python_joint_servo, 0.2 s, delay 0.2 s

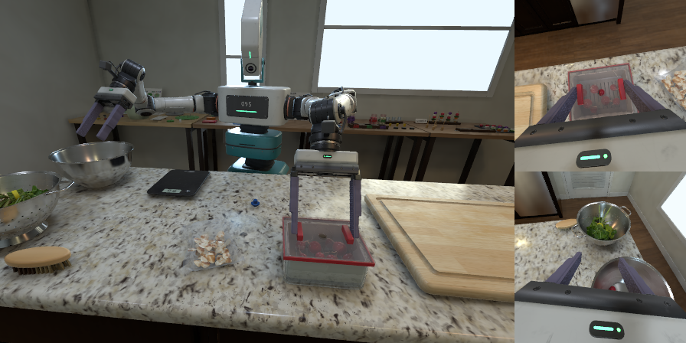R joints 87 48 -59 92 56 -87 -138, 653 -315 213, 71 -8 -70, -12 -99 0, 89. L joints 103 36 -107 48 89 -61 -151, 736 404 95, 52 13 -84, 25 -97 0, 111. Torso joints 343. Base. Camera 1171 401 391, -88 -29 -38, -33 95 2
right.servo_j([1.511, 0.835, -1.027, 1.613, 0.973, -1.513, -2.400])
right.gripper.move(0.089)
left.servo_j([1.793, 0.625, -1.868, 0.833, 1.559, -1.065, -2.640])
left.gripper.move(0.111)
torso.move(0.343)
base.move(0.000, 0.000, 0.000)

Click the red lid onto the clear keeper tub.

right.servo_j([1.516, 0.831, -1.027, 1.606, 0.974, -1.516, -2.403])
left.servo_j([1.810, 0.602, -1.905, 0.790, 1.628, -1.083, -2.676])
left.gripper.move(0.126)
torso.move(0.341)
